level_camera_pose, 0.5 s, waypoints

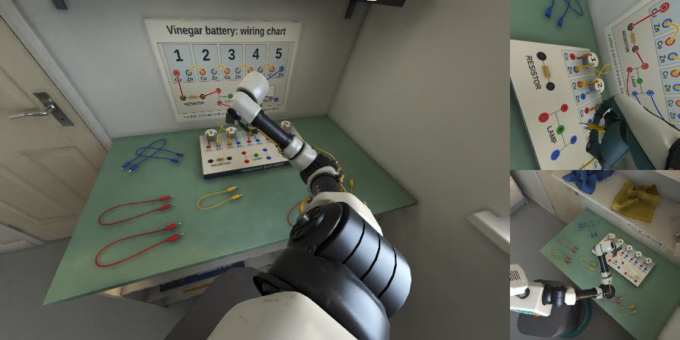R 12 406 577, 43 90 10, -65 23 73, 1, tips 18 35 106, 21 56 107, 7 45 63, -10 43 56, -22 42 51. Base. Head -50 45. Camera 1403, 4 74 67, 100 -5 0
R503602394543590510435523573001t500500500i500500500m500500500r500500500l500500500 B500500500 E500500

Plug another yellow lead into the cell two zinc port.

R495608397531593522405530509000t502516491i501486492m500499501
